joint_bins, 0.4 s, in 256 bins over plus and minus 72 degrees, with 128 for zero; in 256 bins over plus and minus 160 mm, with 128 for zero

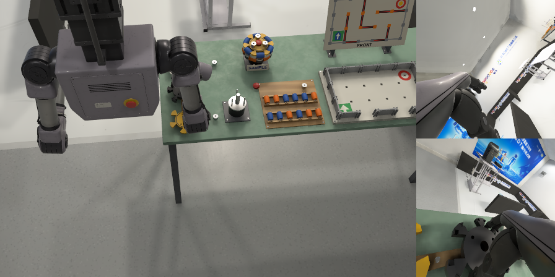R joints -10 7 96 37 -64 -58, 372 -227 836, 0 0 -100, 64 77 0, 88, tips 15 -4 124, 25 101 126, 5 97 125, -11 40 66, -27 38 59. L joints -18 8 125 159 25 -167, 484 216 1095, 71 25 -65, -69 12 -71, 96, tips 15 12 123, 26 -105 124, 5 -106 125, -16 -106 122, -40 -102 103. Torso joints 632. Base. Camera -929 -199 2556, 51 -6 -86, -10 -100 1

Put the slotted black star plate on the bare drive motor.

127 128 131 128 126 130 184 129 140 128 127 122 129 128 120 128 128 128 126 128 128 126 128 128 128 128 128 128 255 128 128 128 128 128 128 128 128 128 128 128 128 128 128 128 128 128 128 128
